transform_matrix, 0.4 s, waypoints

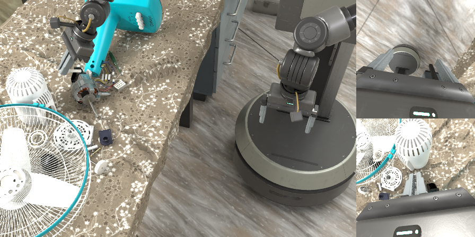R 507 -734 145, 41 -44 -80, -73 -68 0, 7. L 521 -83 143, 0 0 -100, 0 -100 0, 110. Camera 1344 -108 1160, -59 -19 -79, -29 96 -2
right matrix: 0.542 -0.731 0.414 0.507 -0.582 -0.682 -0.442 -0.734 0.605 -0.001 -0.796 0.145; gripper: 0.007
left matrix: 1.000 -0.001 -0.001 0.521 -0.001 -1.000 0.001 -0.083 -0.001 -0.001 -1.000 0.143; gripper: 0.110

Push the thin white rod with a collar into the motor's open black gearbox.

right matrix: 0.538 -0.737 0.409 0.495 -0.588 -0.676 -0.445 -0.768 0.605 -0.001 -0.796 0.116; gripper: 0.004
